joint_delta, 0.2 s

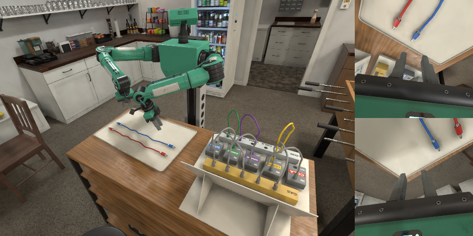R joints 102 30 -108 100 101 -98 7, 545 -172 166, -18 -32 -93, 87 -49 0, 30. L joints 103 24 -111 83 100 -97 -10, 633 175 170, -15 32 -93, -91 -42 0, 30. Torso joints 696. Base. Camera 1236 709 775, -68 -46 -57, -53 85 -5

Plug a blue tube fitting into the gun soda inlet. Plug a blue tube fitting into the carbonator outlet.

R489470460468467470431500 L487475468495468475461500 B500500500
